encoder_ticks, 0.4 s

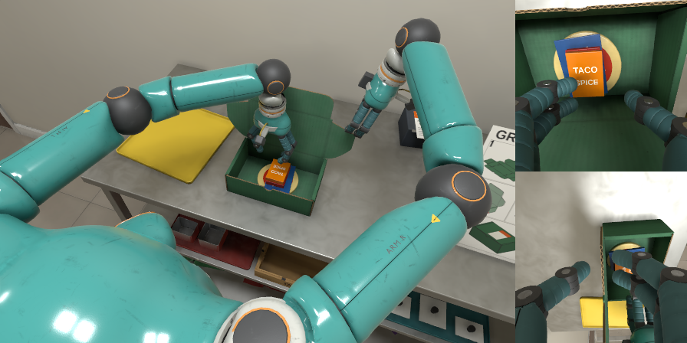R joints 92 58 -62 61 103 -96 -153, 577 -268 1079, 1 25 -97, -100 2 -1, 21, tips 0 -20 146, 12 19 146, -12 19 147. L joints 96 12 -62 57 79 -96 -34, 513 -85 978, 3 -1 -100, 11 99 -1, 47, tips 0 32 146, 12 -31 147, -12 -31 147. Torso joints 483. Base. Camera -45 -246 1633, 58 21 -79, 34 -94 0
3100,2713,1343,2746,3225,950,306,21,0,-20,146,12,19,146,-12,19,147,3141,2181,1342,2693,2950,958,1666,47,0,32,146,12,-31,147,-12,-31,147,483,0,0,2048

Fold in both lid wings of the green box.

3099,2714,1343,2747,3224,951,307,22,0,-20,145,12,19,146,-12,19,147,3135,2346,1406,2861,3004,921,1306,14,0,16,143,12,-17,145,-12,-17,145,483,0,0,2048
